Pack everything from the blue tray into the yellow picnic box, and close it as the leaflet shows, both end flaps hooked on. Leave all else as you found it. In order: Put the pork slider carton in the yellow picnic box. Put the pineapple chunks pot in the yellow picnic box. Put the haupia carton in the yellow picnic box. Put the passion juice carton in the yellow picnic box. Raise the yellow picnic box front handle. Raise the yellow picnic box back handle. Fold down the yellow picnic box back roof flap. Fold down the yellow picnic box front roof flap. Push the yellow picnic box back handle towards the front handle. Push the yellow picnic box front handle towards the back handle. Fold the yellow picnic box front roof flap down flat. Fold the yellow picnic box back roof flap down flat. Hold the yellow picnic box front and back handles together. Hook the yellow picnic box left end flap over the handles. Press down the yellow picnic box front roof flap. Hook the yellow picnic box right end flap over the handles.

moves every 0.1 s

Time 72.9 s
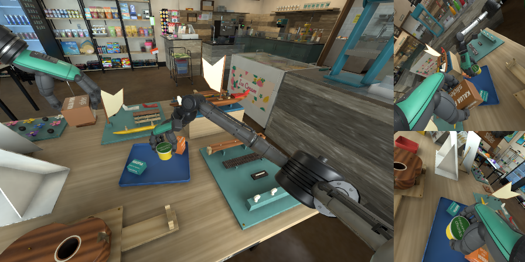C537 R476592348499600491402500518046t515515624i521577625m504577625r488570622l473572609e566564301 L428545338495600508411500454053t515487624i521419625m505419625r488420622l473421609e394547261

R507462491500481500500
R507462490500481500500e495478508
R507462490499481500500
R507462491499481499500
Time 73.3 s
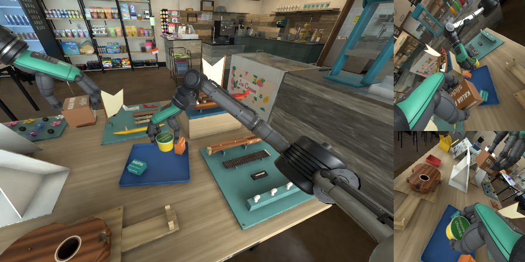C537 R479579345500600492400500494046t515515624i521577625m504577625r488570622l473572609e564556304 L428545338495600508411500454053t515487624i521419625m505419625r488420622l473421609e394547261

R507462491500481500500
R507464491500483500500
R507469492499485500500e495475506
R504478494499489499500e499478503
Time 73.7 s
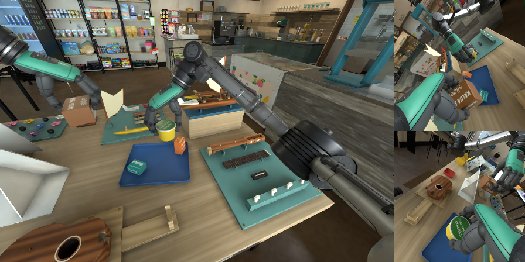C537 R482563341503600492406500466046t515515624i521577625m504577625r488570622l473572609e561547307 L428545338495600508411499454053t515487624i521419625m505419625r488420622l473421609e394547261

R502489498
R500497499500499500500
hold
Rt499518497m501493499
